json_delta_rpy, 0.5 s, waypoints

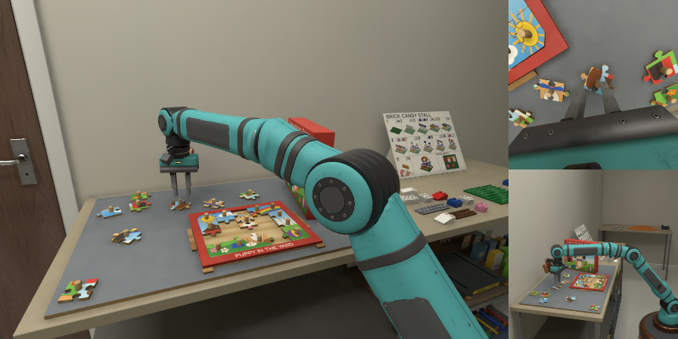R 723 656 61, 0 0 -100, -9 100 0, 28. Camera -70 429 400, 95 0 -31, 0 -100 1

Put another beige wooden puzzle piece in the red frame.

{"arm": {"position": {"x": 4.4, "y": 10.1, "z": -29.4}, "rotation": {"roll": 0.1, "pitch": 0.0, "yaw": -0.5}}}
